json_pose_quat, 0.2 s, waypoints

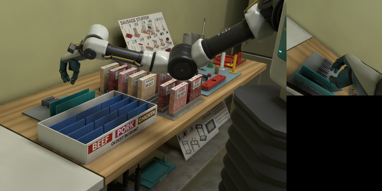R 614 -527 146, 6 -6 -100, 72 -69 9, 13, tips 15 33 124, 24 61 125, 6 61 125, -10 40 66, -21 39 60. Base. Camera 579 782 638, -17 -91 -39, -98 16 6
{"arm": {"position": [0.614, -0.527, 0.146], "rotation": [0.039, 0.920, 0.390, 0.017], "gripper": 0.013, "thumb": [0.015, 0.033, 0.124], "index": [0.024, 0.061, 0.125], "middle": [0.006, 0.061, 0.125], "ring": [-0.010, 0.040, 0.066], "little": [-0.021, 0.039, 0.060]}, "base": [0.000, 0.000, 0.000]}

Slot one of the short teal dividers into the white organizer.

{"arm": {"position": [0.613, -0.526, 0.131], "rotation": [0.040, 0.920, 0.390, 0.018], "index": [0.023, 0.061, 0.125], "middle": [0.005, 0.061, 0.125]}}
